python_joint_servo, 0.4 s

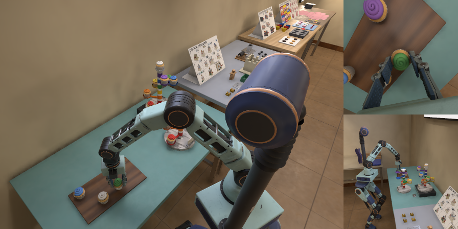R joints -54 42 -1 95 -6 41 78, 371 418 71, 8 -3 -100, -34 -94 0, 45. Torso joints 326. Base. Camera -244 498 996, 66 -39 -64, -48 -88 4
arm.servo_j([-0.940, 0.741, -0.014, 1.654, -0.111, 0.722, 1.360])
arm.gripper.move(0.045)
torso.move(0.326)
base.move(0.000, 0.000, 0.000)

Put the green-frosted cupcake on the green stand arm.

arm.servo_j([-0.939, 0.704, -0.012, 1.646, -0.108, 0.768, 1.353])
arm.gripper.move(0.044)
